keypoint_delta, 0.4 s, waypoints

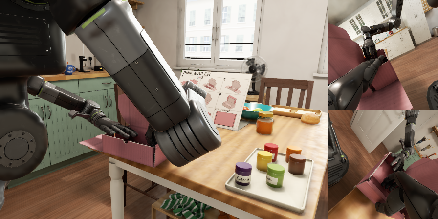R -8 308 771, 5 98 18, -90 -3 42, 48, tips 14 16 124, 21 79 125, 4 79 125, -12 79 122, -27 81 109. L -190 351 858, 28 87 -41, -77 46 43, 29, tips 58 -103 74, 27 -141 101, 4 -154 101, -17 -145 98, -40 -122 85. Base. Camera 353, 0 22 97, 100 -1 0

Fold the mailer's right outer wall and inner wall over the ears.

R504505500499499498509501496t501503500i500498500m500496500r500494500l500493500 L500504499502497497496501501t498500501i500498496m500501500r500501500l500500500 B500500499
